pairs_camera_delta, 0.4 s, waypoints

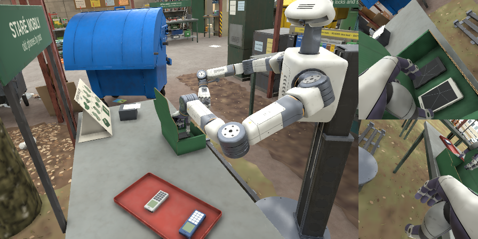R 185 -76 1576, 6 95 32, 2 32 -95, 52, tips 15 13 124, 21 80 125, 4 80 126, -13 80 121, -28 83 109. L 27 48 1235, 5 88 47, 38 41 -83, 69, tips 15 -5 125, 23 -88 125, 7 -89 126, -10 -40 66, -21 -39 60. Base. Camera 1499, -6 -89 -45

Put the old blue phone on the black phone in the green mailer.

R: position x=+0 y=+0 z=+0 grip=+1 thumb thumb_x=+0 thumb_y=+0 thumb_z=+0 index index_x=+0 index_y=+0 index_z=+0 middle middle_x=+0 middle_y=+0 middle_z=+0 ring ring_x=+0 ring_y=+0 ring_z=+0 little little_x=+0 little_y=-1 little_z=+0 | L: position x=+41 y=+4 z=-82 rotation rx=+0.0 ry=+0.1 rz=-0.2 grip=-5 thumb thumb_x=+0 thumb_y=-1 thumb_z=+0 index index_x=+0 index_y=+0 index_z=+0 middle middle_x=+0 middle_y=+0 middle_z=+0 little little_x=+0 little_y=+0 little_z=-1 | base forward=+0 left=+0 turn_left=+0.0
